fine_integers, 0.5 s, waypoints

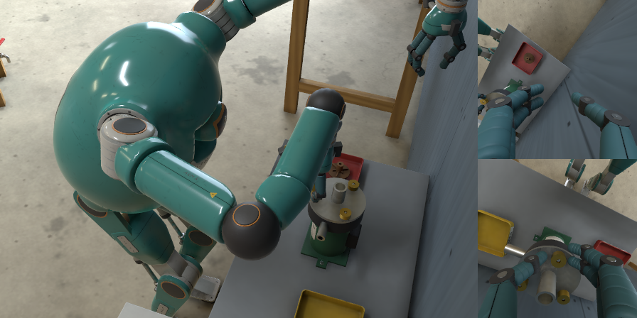R 423 -74 187, 1 0 -100, -44 90 0, 31, tips 0 -24 145, 12 24 147, -12 24 147. L 601 205 371, 2 2 -100, 84 54 2, 42, tips 0 30 145, 12 -29 147, -12 -29 147. Base. Camera 521 -858 1098, -22 65 -73, 94 34 1
42296,-7407,18741,-7107,30523,-40,3089,0,-2427,14536,1152,2387,14680,-1151,2357,14663,60104,20468,37086,14985,27544,375,4186,0,3010,14535,1151,-2864,14679,-1151,-2908,14683,0,0,0

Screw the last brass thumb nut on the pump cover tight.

43052,-6862,18703,-13101,28475,-63,3120,0,-2449,14538,1152,2411,14632,-1151,2348,14668,60100,20492,37109,14985,27544,374,4224,0,3005,14540,1151,-2912,14633,-1152,-2979,14640,8,3,-1
